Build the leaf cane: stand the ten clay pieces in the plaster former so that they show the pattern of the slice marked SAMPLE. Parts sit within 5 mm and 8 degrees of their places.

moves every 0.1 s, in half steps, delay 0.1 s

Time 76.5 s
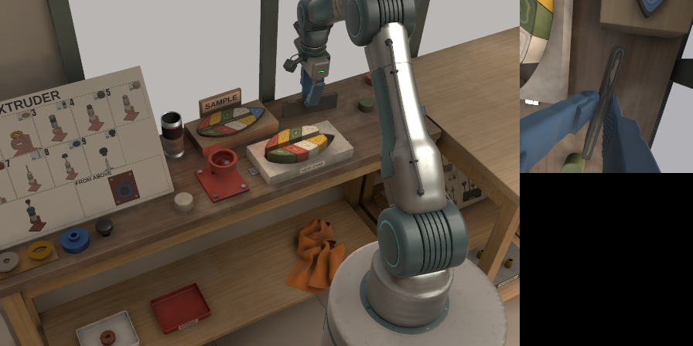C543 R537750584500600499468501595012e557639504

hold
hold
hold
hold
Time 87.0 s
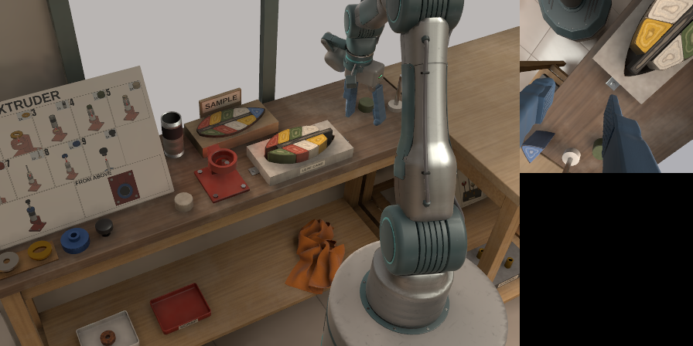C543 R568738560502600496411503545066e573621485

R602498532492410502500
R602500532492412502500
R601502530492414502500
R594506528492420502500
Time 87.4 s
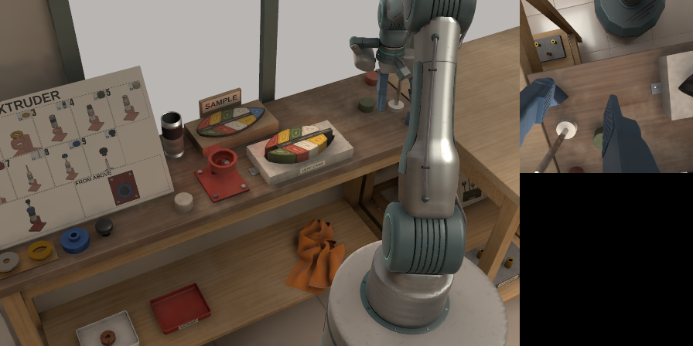C543 R588738568504600492401502485066e581626492

R571514521494438502500
R545516511496458501500
R522510504498480499500
hold
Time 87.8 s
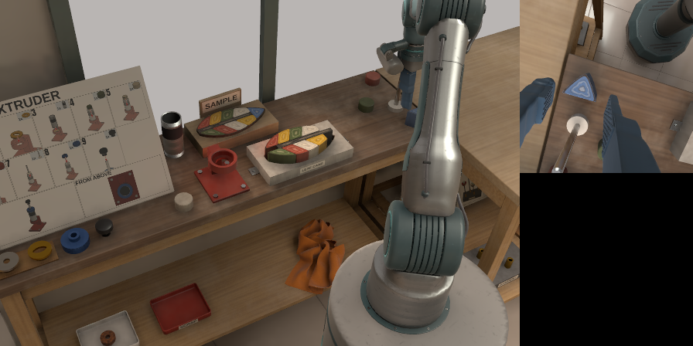C543 R601741572505599490415499448066e586631497

hold
hold
R505514496502502499500
R509534495502504499500
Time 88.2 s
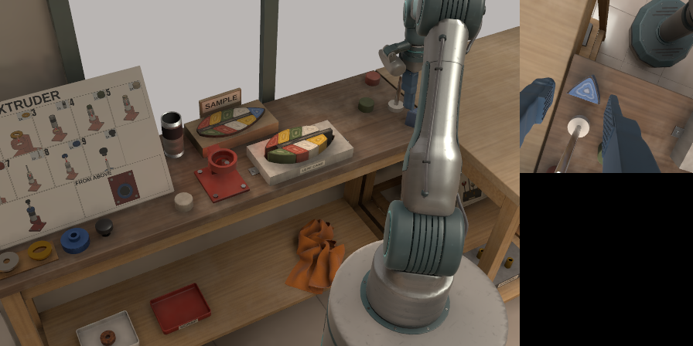C543 R602742572506599490415500448066e586631497

R509550495
R503550497
R499540496500502500500
R499524498500502500476
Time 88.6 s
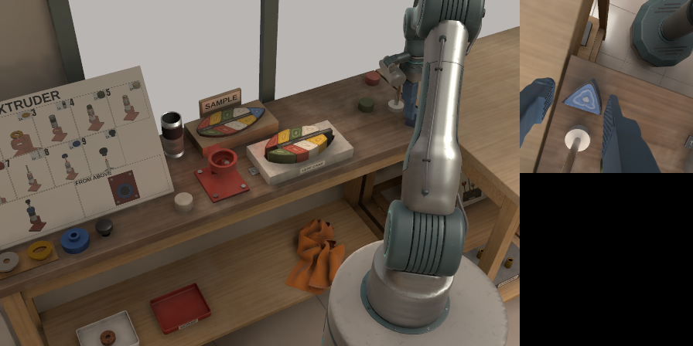C543 R603752572506599490414500449066e587635501

R502508499
R504502501
R504498499
hold
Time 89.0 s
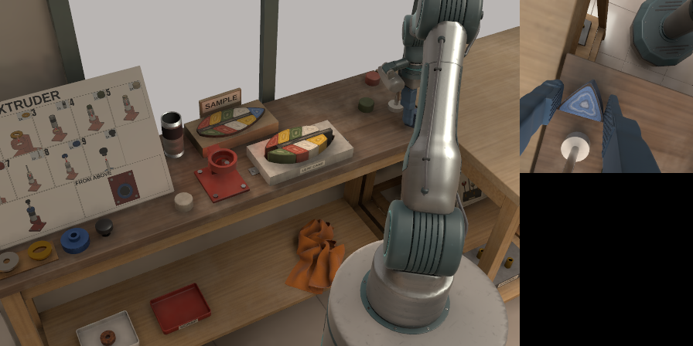C543 R604754572506599489413500450056e587636502

hold
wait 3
R499476498
R497450497501496502500
R480416489501478504500
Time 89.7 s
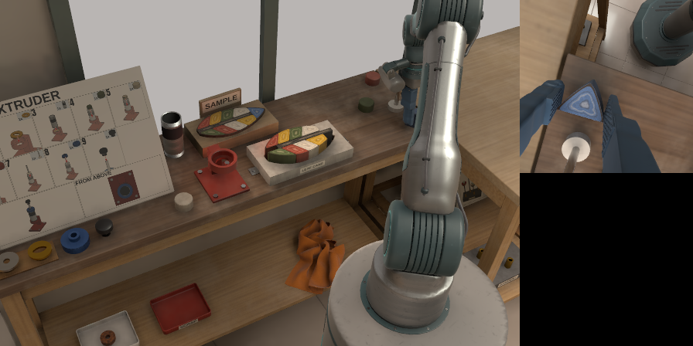C543 R604752572506599490414500450056e587634500

R458400477502458506500
R428414463502432508500
R408446452501410510500
R396478446502396512500
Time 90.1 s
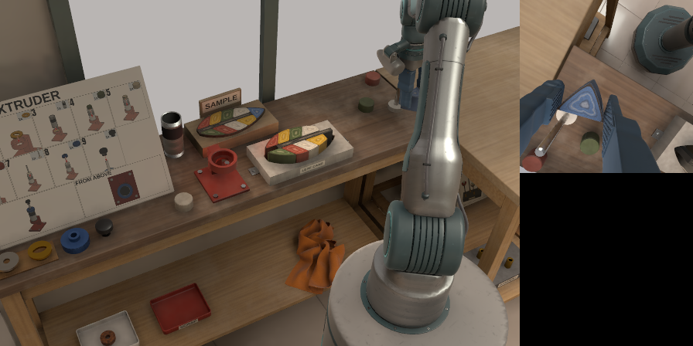C543 R593735567505600493436498423056e581623488

R392490445502394512500
R392496445503392511500
R394498446505394509500
R408500452504408507500
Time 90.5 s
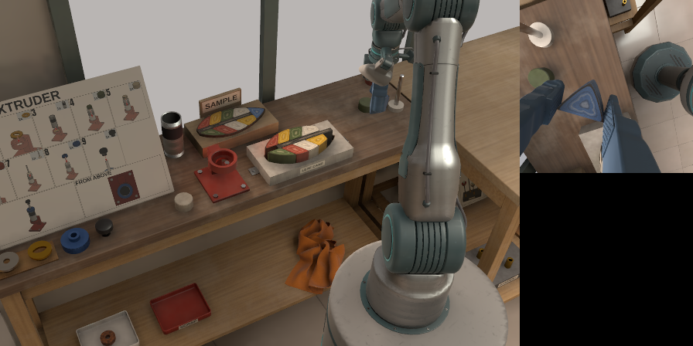C543 R572734556502600498507498400056e573616477

R426506462504428505500
R455528476501456504500
R480548487501478504500
R496552495
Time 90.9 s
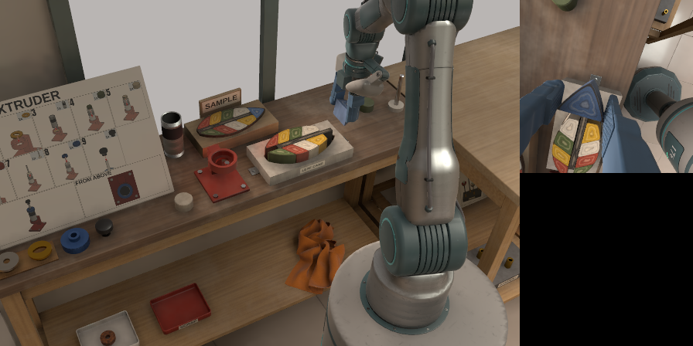C543 R559738550500600500549500413056e569616476

R501538496
R499518498
R499504498
hold
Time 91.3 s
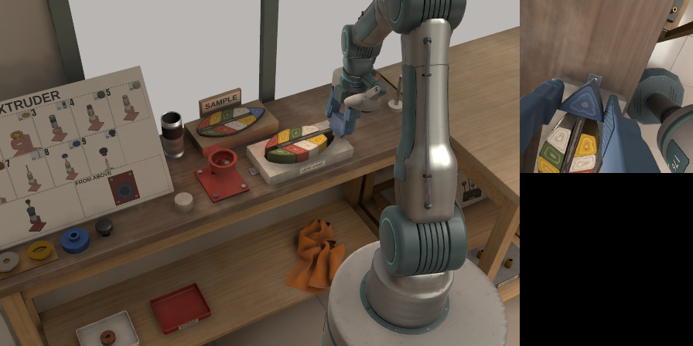C543 R559745550499600500550501413056e569617479

hold
R499496496
R494498493
R491498492502502499500
R489498491
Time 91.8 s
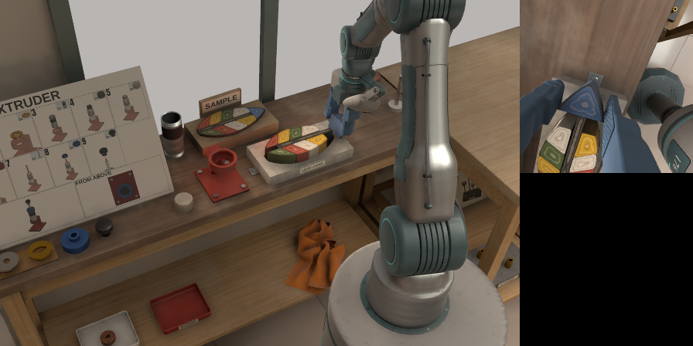C543 R558745549499600501549501413056e569617479

R489496493
R489496493500502500500
R489498493
R489498491
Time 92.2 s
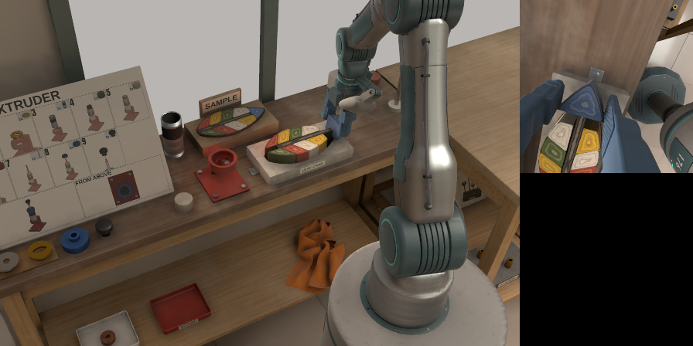C543 R556745548500600501548501412056e568617478

R489498491
R489496493
R489496493
R487496491
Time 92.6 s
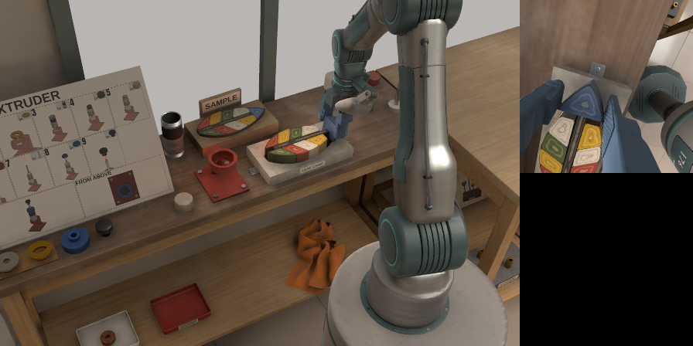C543 R553745547500600501548501412056e567617477

R487498491
R489498491
R491498492
R489496493
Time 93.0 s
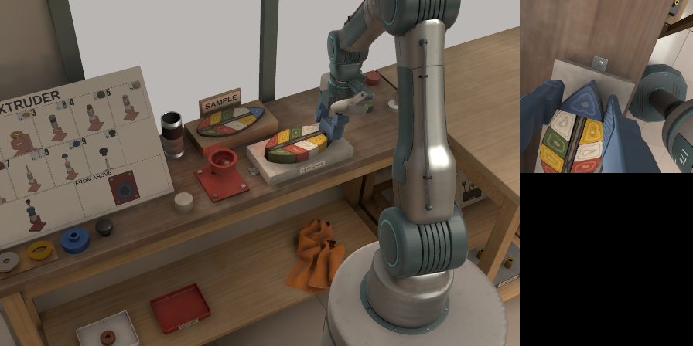C543 R551745546500600501548501412056e566617477

R489496493
R494500493
R499504496
R499506498
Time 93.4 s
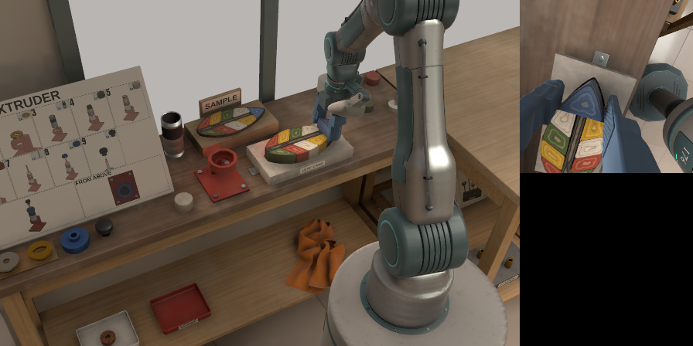C543 R550746545500600501548501412056e565617477

R499508498
R499508498502500499500
R501508498
R501508498
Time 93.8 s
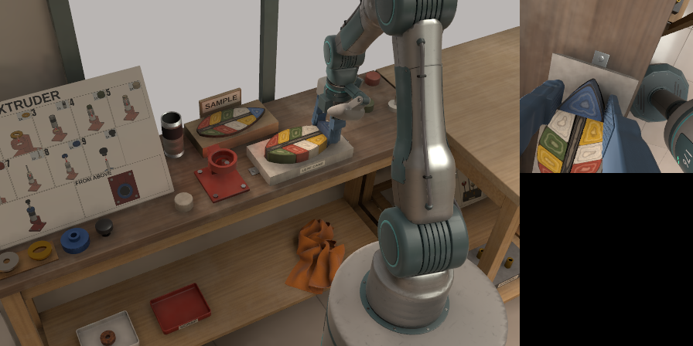C543 R550748545500600501548501412056e565617478

R501510498
R499510498
hold
R501500498
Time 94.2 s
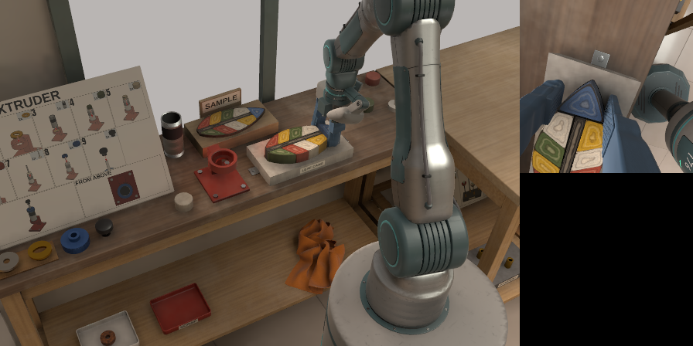C543 R550750545500600501548501412056e564618479

hold
hold
R501498498500500500510
R503498495500500500509
R503496495
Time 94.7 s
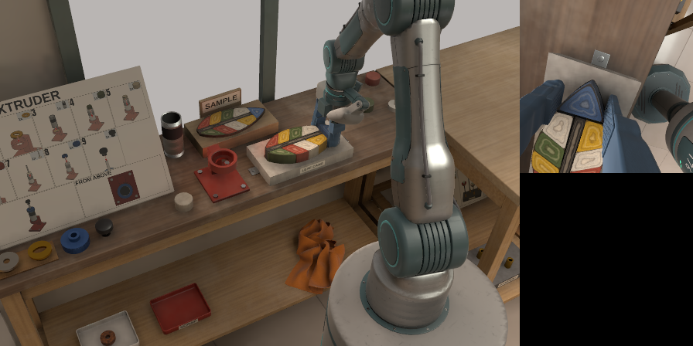C543 R550750545500600501549501413057e565618479

R501492496
R501474496
R499450496
R496418493
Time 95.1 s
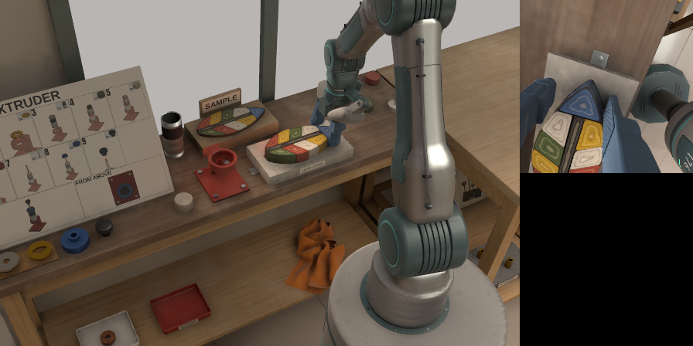C543 R550748544500600501549501413065e565616476

R487396485500500500520
R475382472
R466384462
R470400469
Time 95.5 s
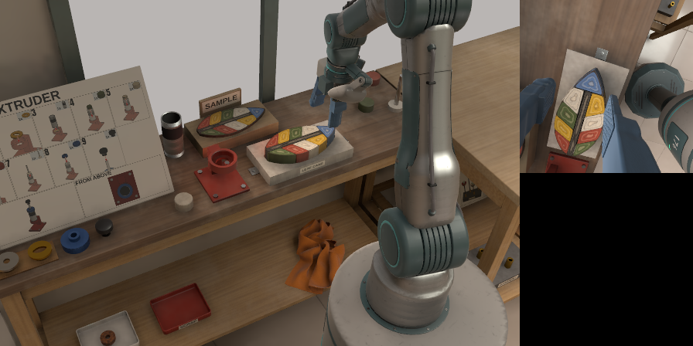C543 R547727541500600502548502413081e567610461

R485424484
R494458495
R499482498
hold
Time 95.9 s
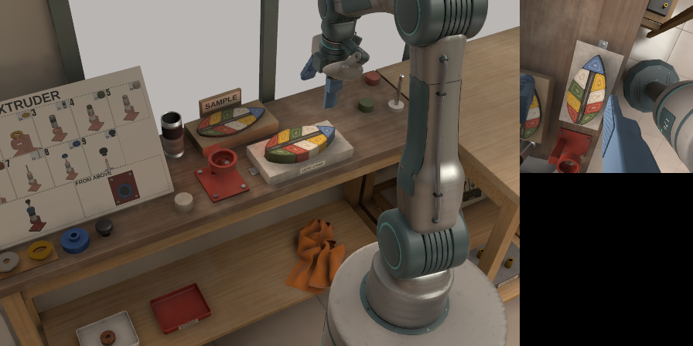C543 R544714538500600502549502413085e568608455

hold
hold
hold
hold
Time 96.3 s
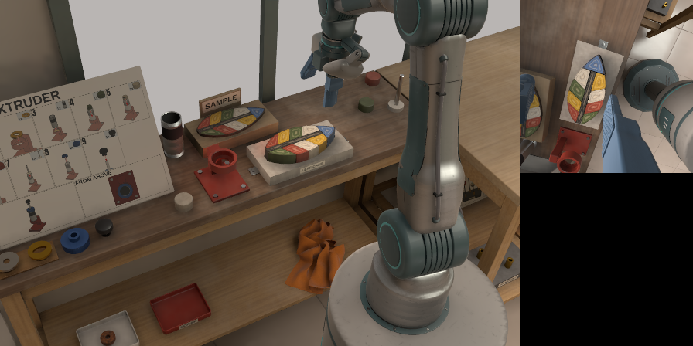C543 R544714538500600501549501413085e568608456

hold
hold
hold
hold
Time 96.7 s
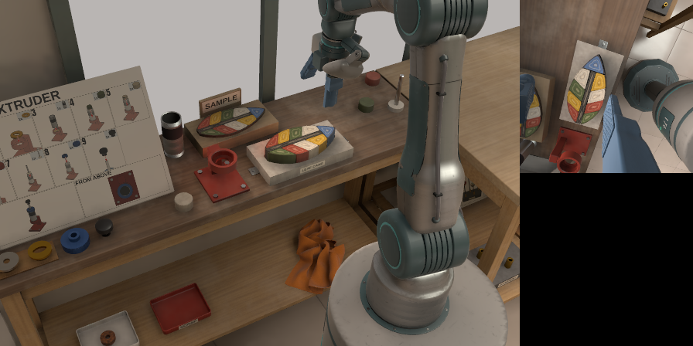C543 R544714538500600501549501413085e568608456

hold
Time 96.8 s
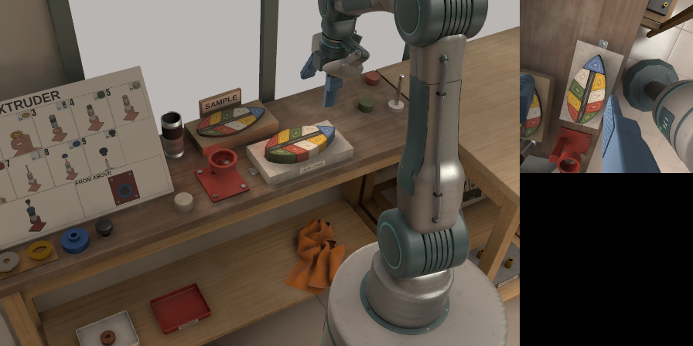C543 R544714538500600501549501413085e568608456

hold
hold
hold
hold
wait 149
done
